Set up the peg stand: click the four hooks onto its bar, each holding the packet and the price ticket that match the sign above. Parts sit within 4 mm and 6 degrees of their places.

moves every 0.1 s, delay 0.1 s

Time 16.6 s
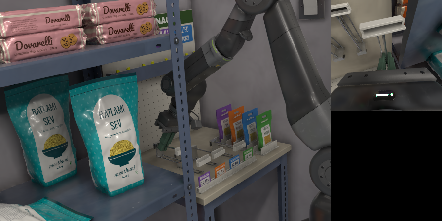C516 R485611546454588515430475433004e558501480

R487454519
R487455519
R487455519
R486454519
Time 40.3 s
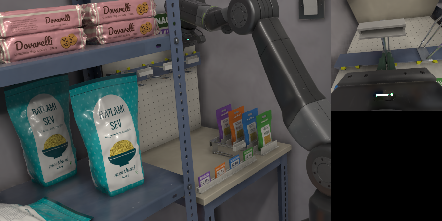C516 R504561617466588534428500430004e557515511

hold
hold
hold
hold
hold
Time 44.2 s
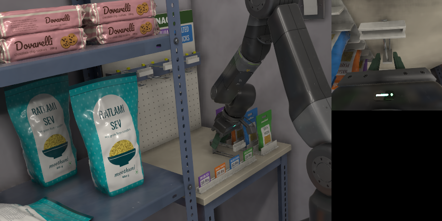C516 R535631579467585541429507430037e566506501

hold
R500499499500500500464
hold
hold
hold
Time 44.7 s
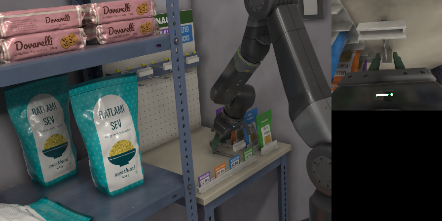C516 R535631579467585541429507430026e566506500

hold
hold
hold
hold
R501485499
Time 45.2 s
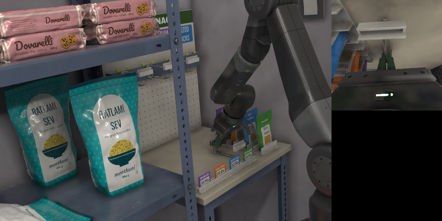C516 R535631579467585541429507430004e566506500

R502469498500500501508
R504457496
R505452496
R505449502
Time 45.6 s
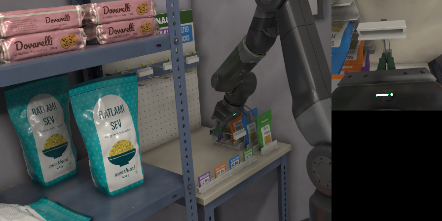C516 R536615578466585541429506430004e573500489

R503450510500500500508
R499455522
R496460532
R495464537
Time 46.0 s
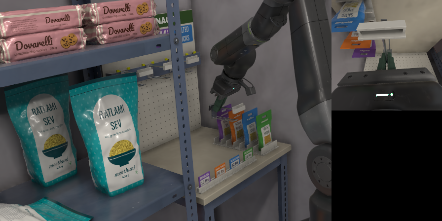C516 R536595587466585541429506430004e576498485

R495464538
R494464537501501500500
R494464537
R494464537
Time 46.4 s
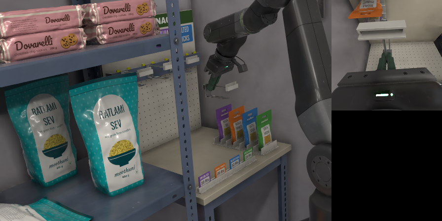C516 R534580603467585541429506430004e574501493

R494464538
R494463537
R494463537
R495463537
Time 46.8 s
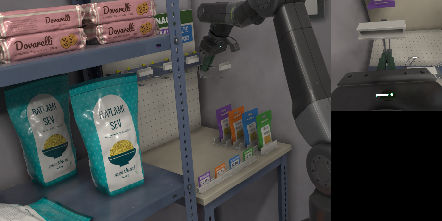C516 R531564620467585541429506430004e571507505

R494466536
R491473531
R489482523
R492490512
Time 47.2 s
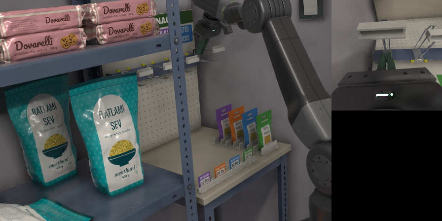C516 R528553634467585541429506430004e566518519

R497495504
hold
hold
hold
hold
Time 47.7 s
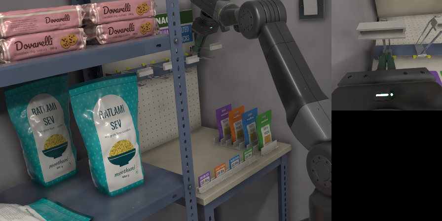C516 R527552635467585542429506430004e565520521

hold
R500499498
hold
R500499498
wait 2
R496500503500500500490
R493501506
R493504506
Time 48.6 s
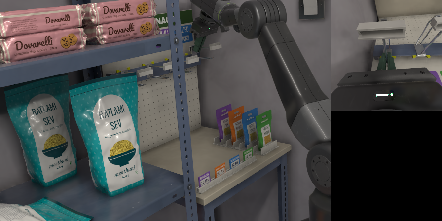C516 R526552636467585542429506430004e564522523

R495504504
R497506502500500500500
R499511500
R500513499
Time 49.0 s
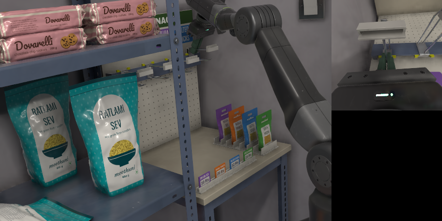C516 R524555638467585541429506430004e563523524

R500512499
R499514501
R498515502
R496516502
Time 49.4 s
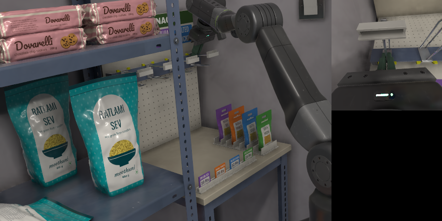C516 R524560638467584542429507430004e563522523

R495519503
R495519503
R496518503
R497513502
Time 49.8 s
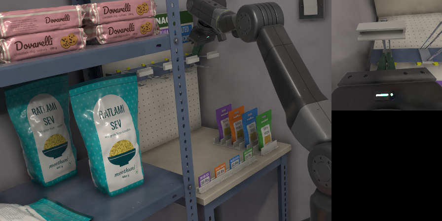C516 R524560638467584543428507430004e563522523

R498506500
R499501499
R500497498
hold
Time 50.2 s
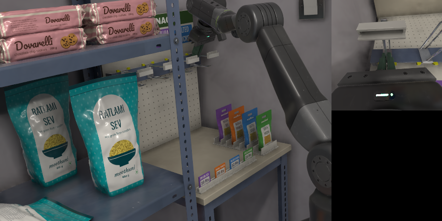C516 R524560638467585542429506430004e563522523

R500496498
hold
hold
R500498498500500500533
R500499498
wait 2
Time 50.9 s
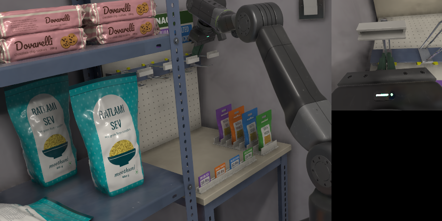C516 R524560638467585541429506430012e563522523

hold
hold
hold
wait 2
R505489494
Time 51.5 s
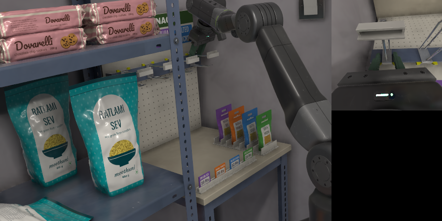C516 R524560637467585541429506430037e563522523

R510479488
R518473478499500500500
R523475470498500499500
R528476465498500498500
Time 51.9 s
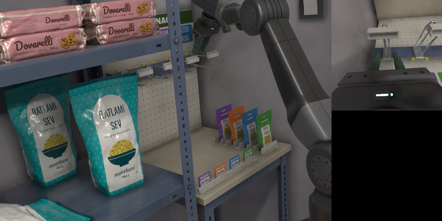C516 R531550629467585540429506430037e568514515

R530481462497500498500
R531496462496500498500
R528513465495500498540
R520531474495500498540
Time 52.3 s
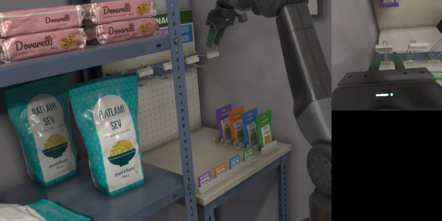C516 R543548613469588536429504430037e576504501

R512544483496500498540
R506551488497500498540
R505551489497500499540
R505551490497500499540
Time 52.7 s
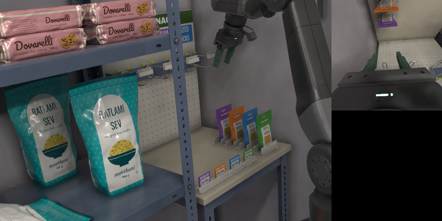C516 R547569608471591531429502430076e577503498

R505550491497500498530
R504550491497500498500
R502547493497500499500
R499539498
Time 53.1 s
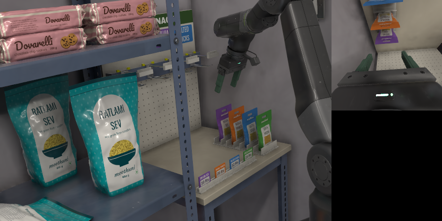C516 R549591604473592527429500430106e576505502

R497528501
R497515501
R499505500
hold
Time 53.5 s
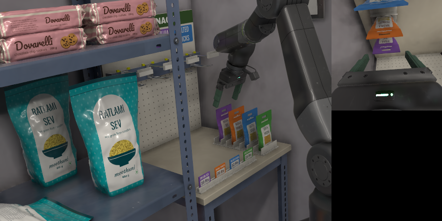C516 R547599605473593527429500430106e575507505

hold
hold
R499509502
R497519504
R495522504
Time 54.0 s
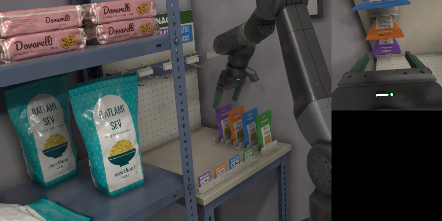C516 R547604606473593527429500430106e574508508

R495516503
R498508502500501500500
R500502500
hold
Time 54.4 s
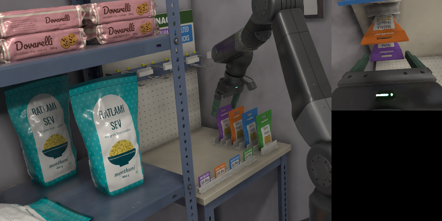C516 R546608607474593527428500430106e572510510

R500499499500500500476
hold
hold
hold
hold
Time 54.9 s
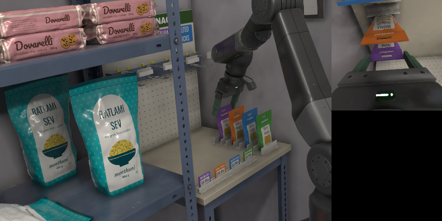C516 R546608607474593527428499430088e572510510

hold
hold
hold
R500487499
R500473499
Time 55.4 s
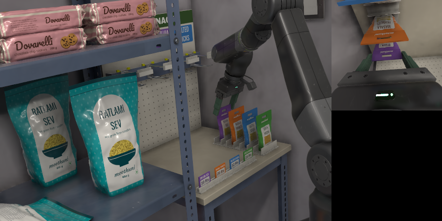C516 R546607607474593526428499430084e573510509

R498461497
R494457494
R486456488
R478459482
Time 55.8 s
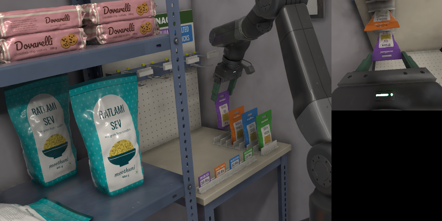C516 R543589605474593527428499430084e574505502

R474460478
R473462478
R472463482
R472467488
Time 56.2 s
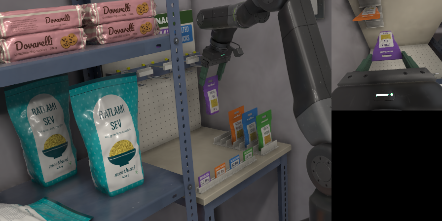C516 R531573596474593527428500431084e572501493

R475477499
R480488507
R488496508
R495498503
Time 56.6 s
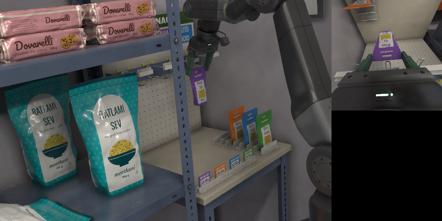C516 R522567598474593526428500430084e568503495

hold
hold
hold
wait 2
R496499504
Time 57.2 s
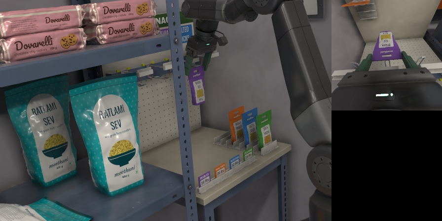C516 R522566598474593527428500430084e568503495

R492499508501500501500
R491500509
R491499508
R491501509
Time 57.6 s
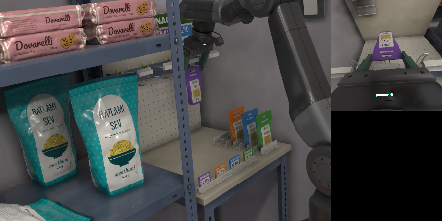C516 R518566602473592527428499430084e566505499

R489503511
R487503513
R486501514
R488500512
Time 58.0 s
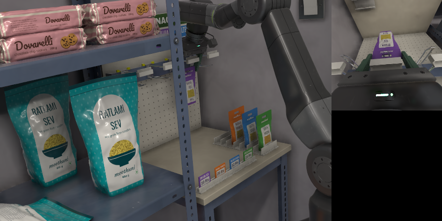C516 R513568608473592527428499430084e561510505

R491499508
R495500504
R498500501
R500500500
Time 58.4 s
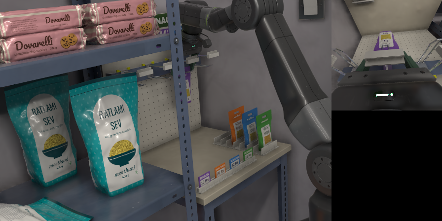C516 R510568611473592527428499430084e559512508

hold
hold
hold
R500499499500500500516
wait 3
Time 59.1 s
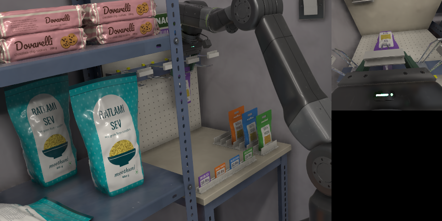C516 R510568611473592527428499430096e559513508

hold
hold
hold
hold
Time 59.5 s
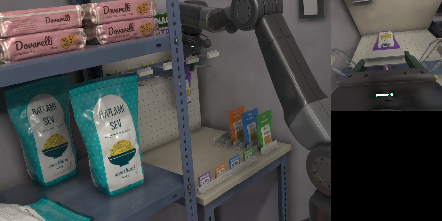C516 R510568611473592527428499430100e559513508

R505489495
R510480490
R520481480
R529492472
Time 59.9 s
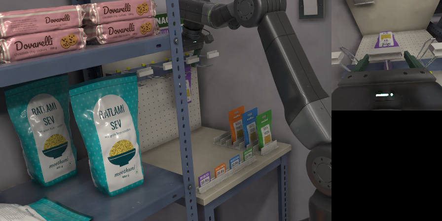C516 R514563607473592527428500430100e562509503

R536504472
R538515478
R539524487
R538528493500500499506
